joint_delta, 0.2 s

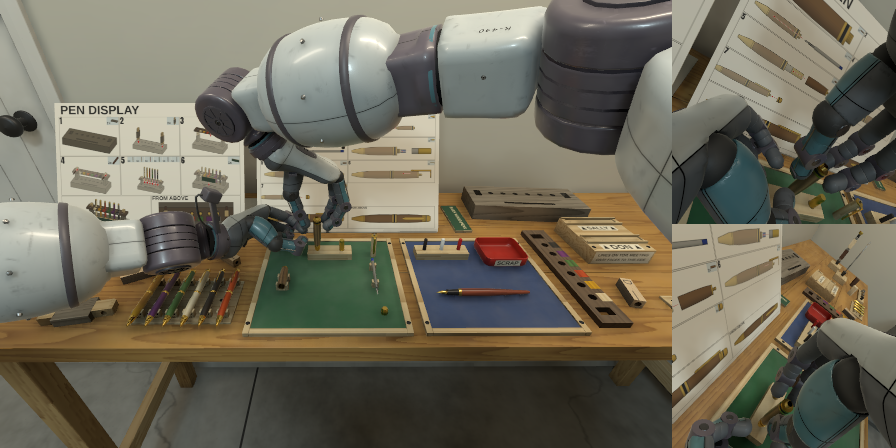R joints 144 6 -110 77 91 -109 146, 808 41 89, 0 -1 -100, 15 -99 1, 21, tips 22 37 153, 34 78 154, 9 79 155. L joints 125 55 -104 109 37 -13 130, 809 62 45, 7 -91 -40, -99 -13 10, 13, tips 24 -34 134, 26 -81 136, 8 -54 93. Torso joints 276. Base. Head 0 32. Camera 268 0 420, 84 0 -53, 0 -100 0

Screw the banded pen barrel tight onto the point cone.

R510518498543463534436499t499500500i500500500m500500500 L500500501501499499500501t500500500i500501500m500500499 B500500500 E500500
